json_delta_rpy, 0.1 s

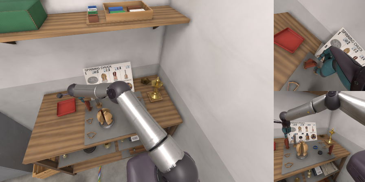R 616 495 180, -3 -1 -100, 97 23 -4, 16, tips 15 25 124, 15 69 125, 6 43 74, -10 40 66, -22 39 60. Camera 21 148 912, 65 -8 -75, -11 -99 0

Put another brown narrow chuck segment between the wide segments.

{"arm": {"position": {"x": 0.4, "y": 0.1, "z": -6.0}, "grip": 0.09, "thumb": {"thumb_x": 0.0, "thumb_y": 1.1, "thumb_z": 0.0}, "index": {"index_x": 0.0, "index_y": -1.7, "index_z": 0.0}}}
